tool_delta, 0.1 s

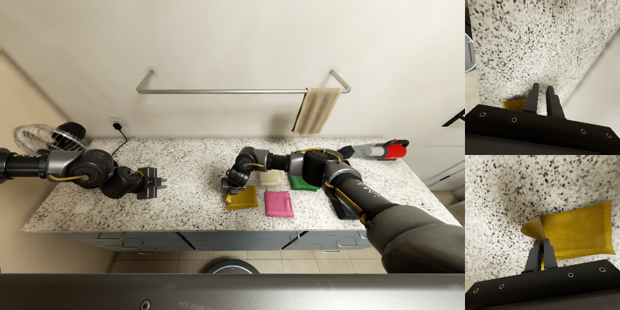R -14 708 363, -18 96 19, 98 17 8, 7. L -294 583 330, 17 87 47, -11 -46 88, 16. Base. Head 0 50. Camera 1039, 0 77 64, 100 0 0

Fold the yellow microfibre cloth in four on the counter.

R502521488510497501498 L500500500 B500500500 E500500
